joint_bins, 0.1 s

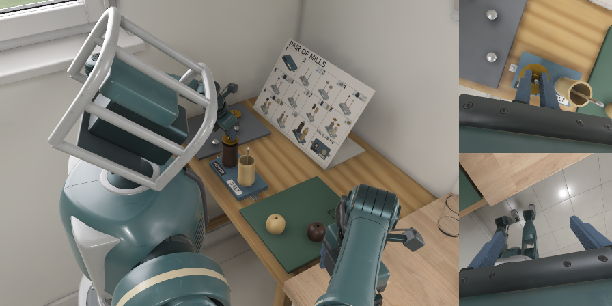R joints -15 130 36 122 -49 82 -133, 333 -250 324, 0 0 -100, 0 -100 0, 110. L joints 90 100 -97 132 -115 70 57, 363 425 144, 39 14 -91, 34 -94 0, 14. Torso joints 449. Base. Camera 15 -558 977, 25 71 -66, 95 -32 2

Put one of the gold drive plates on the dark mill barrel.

128 128 128 128 128 128 128 255 127 128 127 127 126 126 129 0 128 128 128 128
